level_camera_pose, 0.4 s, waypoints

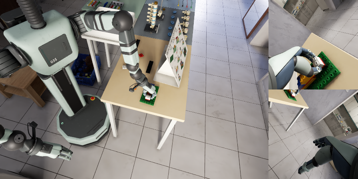R -313 756 180, 0 100 0, 99 0 -11, 81, tips 13 -10 103, 18 89 104, 3 90 105, -11 90 102. L 117 862 553, 0 100 2, -95 0 32, 25, tips 12 -19 104, 19 -56 105, 3 -56 104, -8 -36 47. Base. Camera 908, 2 82 57, 100 -3 0
R422689295500600500599500489081t500500500i500500500m500500500r500500500 L529715388500600502405500532025t500500500i500500500m500500500r500500500 B500500500

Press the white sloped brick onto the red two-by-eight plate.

L529716389499600502405499531012t500501500i500499500m499500500
